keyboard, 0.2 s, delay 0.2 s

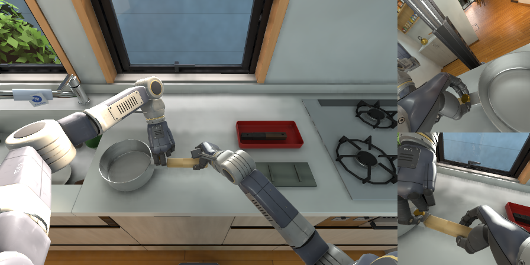R -10 609 366, -48 88 2, 3 -1 100, 23, tips 15 28 124, 23 66 125, 6 66 125, -10 43 56, -22 42 51. L -133 581 368, 0 100 0, -28 0 96, 16, tips 16 -32 124, 24 -63 124, 6 -63 125, -10 -42 56, -22 -41 51. Base. Camera 671, 0 77 64, 100 0 0

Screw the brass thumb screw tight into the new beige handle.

R> x15 L> e2 x15
